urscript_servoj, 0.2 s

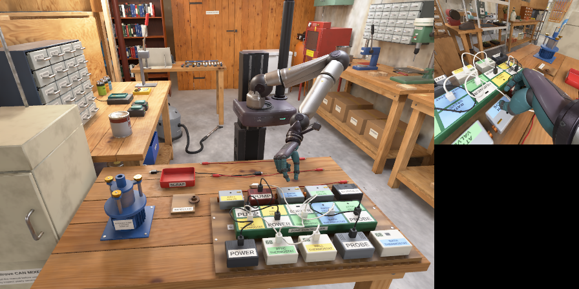R joints -63 69 -61 123 -15 -12 133, 541 -23 125, 54 7 -84, 33 -93 13, 14, tips 15 27 124, 15 67 125, 7 43 74, -10 40 66, -21 39 59. Torso joints 774. Base. Camera 1284 -421 670, -88 14 -45, 16 99 -1
servoj([-1.1030, 1.1978, -1.0727, 2.1502, -0.2566, -0.2081, 2.3177])
rq_move(219)
set_thumb([0.015, 0.027, 0.124])
set_index([0.015, 0.067, 0.125])
set_middle([0.007, 0.043, 0.074])
set_ring([-0.010, 0.040, 0.066])
set_little([-0.021, 0.039, 0.059])
set_torso([0.774])
set_base([0.000, 0.000, 0.0000])

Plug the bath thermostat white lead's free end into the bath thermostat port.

servoj([-0.9599, 1.1655, -1.1349, 2.3419, -0.4643, -0.6119, 2.1634])
set_index([0.015, 0.068, 0.125])
set_middle([0.007, 0.044, 0.074])
set_ring([-0.010, 0.040, 0.065])
set_torso([0.773])
set_base([0.000, 0.000, 0.0002])
